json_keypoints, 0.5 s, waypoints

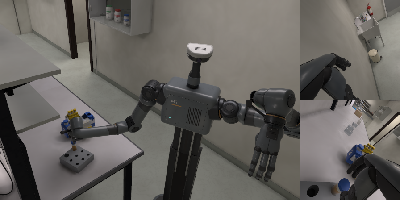R 250 -686 147, 0 0 -100, -60 -80 0, 46, tips 17 14 124, 26 77 125, 6 77 125, -13 40 66. L 504 337 657, 0 0 -100, -100 0 0, 96, tips 17 13 122, 29 -106 123, 6 -107 125, -18 -107 121. Base. Camera 1189 210 1238, -79 -31 -53, -40 91 6
{"right": {"points": [250.4, -686.2, 267.2, 269.9, -660.0, 147.1, 230.1, -712.8, 147.3], "thumb": [17.0, 14.4, 124.1], "index": [26.3, 77.3, 124.9], "middle": [5.6, 76.7, 124.7], "ring": [-13.1, 40.3, 66.5]}, "left": {"points": [504.4, 336.8, 777.2, 446.3, 336.6, 657.2, 562.3, 336.6, 657.1], "thumb": [16.9, 12.7, 121.9], "index": [29.1, -106.0, 123.5], "middle": [5.6, -106.9, 124.6], "ring": [-18.0, -107.0, 121.0]}, "base": [0.0, 0.0, 0.000]}

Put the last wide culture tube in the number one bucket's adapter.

{"right": {"points": [249.3, -686.8, 241.7, 260.3, -672.0, 121.6, 237.5, -702.2, 121.8], "thumb": [17.5, 32.0, 121.2], "index": [25.1, 62.0, 123.4], "middle": [5.6, 62.4, 122.8], "ring": [-13.1, 40.3, 64.5]}, "left": {"points": [504.2, 336.5, 777.4, 446.1, 336.3, 657.4, 562.1, 336.3, 657.4]}}
